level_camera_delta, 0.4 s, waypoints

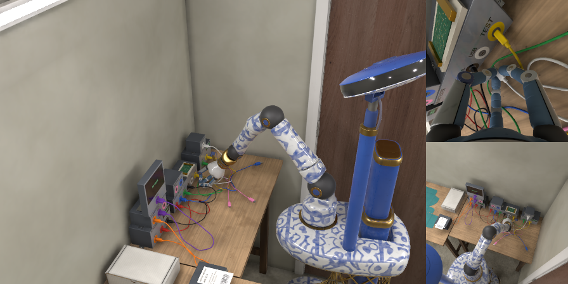R -108 1322 1708, -65 76 10, 74 65 -13, 8, tips 0 -9 145, 13 5 146, -12 5 146. Base. Camera 2189, -2 54 84, 100 4 0

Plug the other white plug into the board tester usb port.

R501488505500502501492i494499498m506499498 B500500500
